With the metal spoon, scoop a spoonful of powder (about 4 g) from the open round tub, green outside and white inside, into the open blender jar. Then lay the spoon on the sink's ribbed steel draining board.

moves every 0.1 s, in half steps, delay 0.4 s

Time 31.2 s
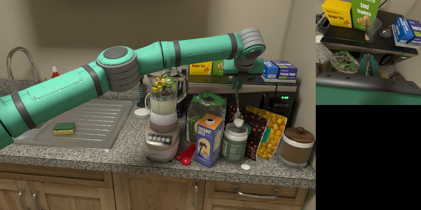C525 R575589473516574566598494482012e469550408

R497490504496502501500
R491478507491504503500
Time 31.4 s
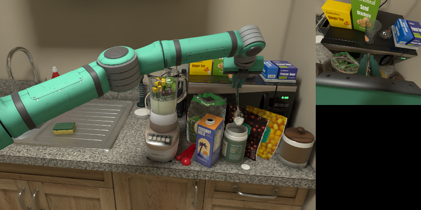C525 R575588474516574566598494482012e470550406

R478458509485510504500
R464444511481518507500
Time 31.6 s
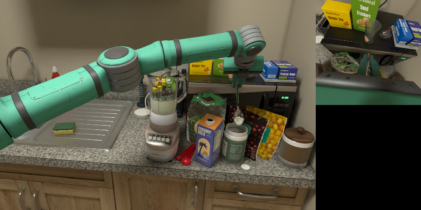C525 R575588474516574566598494482012e470550406

R450434511480526509500
R445432506480530509500e448448539
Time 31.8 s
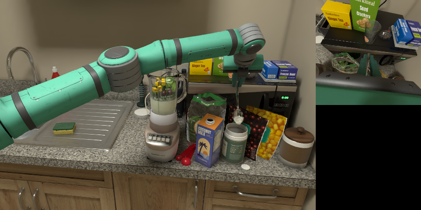C525 R575587475516575564598495481012e470550406

R438430507480530509500
R437430502482532511500
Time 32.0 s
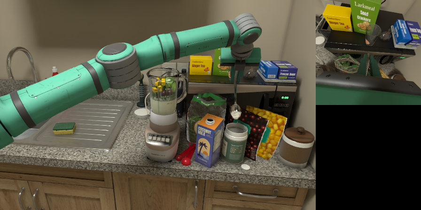C525 R572582476518579559597495477012e470547406

R434434506486532512500
R434434506488532510500
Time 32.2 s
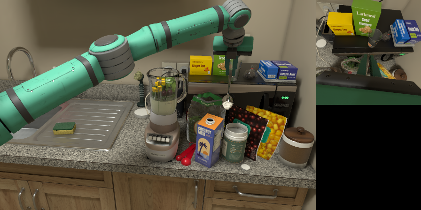C525 R567575477521584551594497467012e465543410

R433438514493534507500
R433442518495536503500
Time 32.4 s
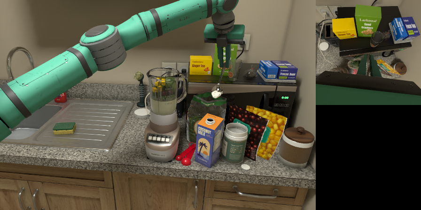C525 R560567477523588542590497456012e459537414

R431454526500536500500
R435464527505534495500e402486558
